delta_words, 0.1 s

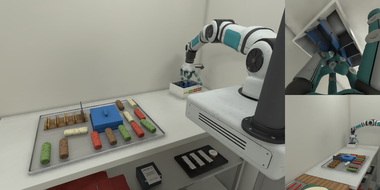R 328 414 1237, -5 100 7, -85 0 -53, 1, tips 0 -6 146, 111 -36 130, 6 8 147, -6 8 147, 20 6 93. Base. Camera 1375, 0 39 92, 100 0 0

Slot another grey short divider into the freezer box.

R left 1 down 1 close 1t500501496i500500500m497498496r503498496l500500500 B500500500
